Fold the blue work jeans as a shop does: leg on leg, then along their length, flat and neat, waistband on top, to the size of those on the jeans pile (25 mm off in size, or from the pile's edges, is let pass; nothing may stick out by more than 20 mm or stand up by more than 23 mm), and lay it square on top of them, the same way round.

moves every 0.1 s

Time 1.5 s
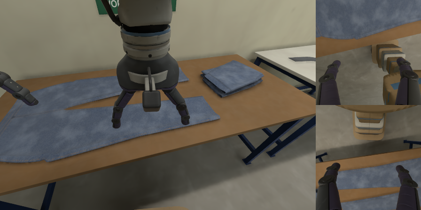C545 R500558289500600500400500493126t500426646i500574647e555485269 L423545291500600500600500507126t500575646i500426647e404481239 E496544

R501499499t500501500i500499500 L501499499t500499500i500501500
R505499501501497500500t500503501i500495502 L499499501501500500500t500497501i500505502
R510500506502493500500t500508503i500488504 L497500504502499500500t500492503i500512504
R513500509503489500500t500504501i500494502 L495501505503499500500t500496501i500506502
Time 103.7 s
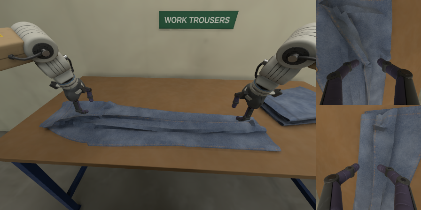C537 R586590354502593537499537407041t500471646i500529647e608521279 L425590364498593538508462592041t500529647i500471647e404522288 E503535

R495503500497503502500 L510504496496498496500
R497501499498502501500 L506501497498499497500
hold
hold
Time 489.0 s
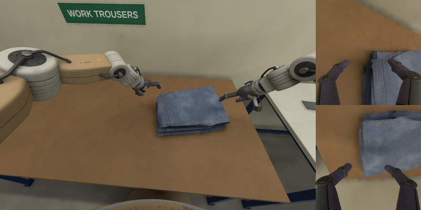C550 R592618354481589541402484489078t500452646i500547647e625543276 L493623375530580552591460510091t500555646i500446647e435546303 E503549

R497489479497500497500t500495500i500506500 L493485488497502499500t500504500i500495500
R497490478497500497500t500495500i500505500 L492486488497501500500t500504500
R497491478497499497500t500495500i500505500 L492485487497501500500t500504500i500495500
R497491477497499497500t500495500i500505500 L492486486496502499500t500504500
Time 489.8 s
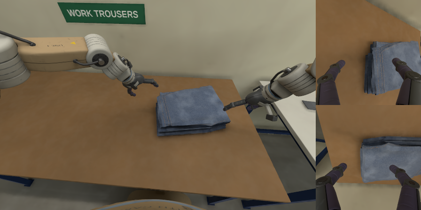C550 R591612336488593535401492489100t500441646i500558647e631536269 L487611364533584544591459510110t500564646i500437647e422536302 E503549

R498493475497500497500t500496500i500504500 L491487482497501501500t500504500i500495500
R497495475497500497500t500496500i500505500 L491488481496501501500t500504500
R498495476497500497500t500496500i500505500 L492488482t500504500i500496500
R498496477t500497500 L492489483497501500500
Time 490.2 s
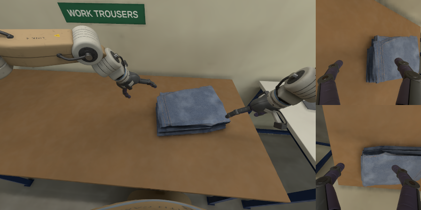C550 R591610324493595531401496489113t500435646i500564647e633535266 L483606356533586539591461510123t500570646i500431647e416531300 E503549

R498497478498500498500t500497500i500503500e501493497 L492490483497501501500t500503500i500496500
R498497480497500497500e499489500 L493491483497501501500
R498497481t500498500i500502500e500489498 L493491485498501501500t500503500i500497500
R498498483498499498500i500502500e500489498 L494493486498501500500
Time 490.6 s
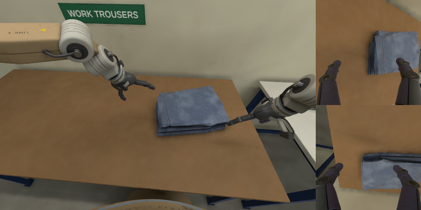C550 R591610316496596529401499489119t500432646i500567647e634532264 L481603349532588536592462510126t500574646i500426647e412529299 E503549

R498498485t500499500e497489500 L495494488498501500500
R499498490499500499500e497493501 L497495493
Re499499501 L499497497
hold
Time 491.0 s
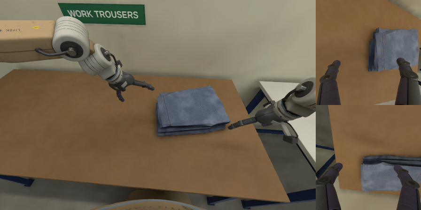C550 R591610313497596527401500489121t500431646i500568647e634529263 L480602347533588534592462510126t500575646i500426647e410527298 E503549

hold
hold
hold
L499499499
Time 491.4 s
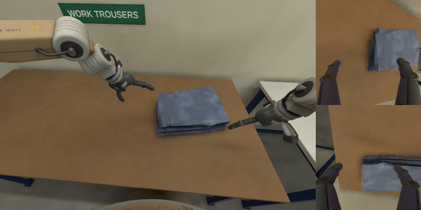C550 R591610313497596527401500489121t500431646i500568647e634529263 L480602347533588534592462510126t500575646i500426647e410527298 E503549

hold
hold
L499499499
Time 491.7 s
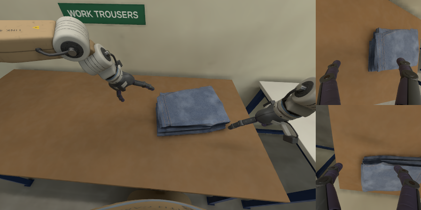C550 R591610313497596527401500489121t500431646i500568647e634529263 L480602347532588534592462510126t500575646i500426647e410527298 E503549

hold
hold
hold
hold
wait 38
done
